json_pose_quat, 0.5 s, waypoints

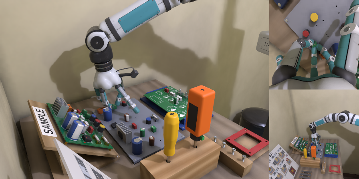R 749 -72 19, -13 -5 -99, 93 35 -14, 11, tips 0 -14 147, 111 -36 131, 8 11 148, -8 11 148, -113 -37 129. Base. Camera 790 604 420, -16 -88 -45, -98 19 -3
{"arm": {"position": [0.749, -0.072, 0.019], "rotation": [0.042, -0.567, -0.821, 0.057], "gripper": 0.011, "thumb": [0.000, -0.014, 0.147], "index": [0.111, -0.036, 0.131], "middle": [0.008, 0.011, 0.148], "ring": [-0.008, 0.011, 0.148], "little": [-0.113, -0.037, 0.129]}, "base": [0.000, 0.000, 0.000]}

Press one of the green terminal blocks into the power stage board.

{"arm": {"position": [0.748, -0.072, 0.026], "rotation": [0.039, -0.571, -0.818, 0.055], "gripper": 0.000, "thumb": [0.000, 0.002, 0.136], "index": [0.101, -0.033, 0.139], "middle": [-0.001, -0.001, 0.138], "ring": [0.001, -0.002, 0.137], "little": [-0.102, -0.033, 0.138]}}
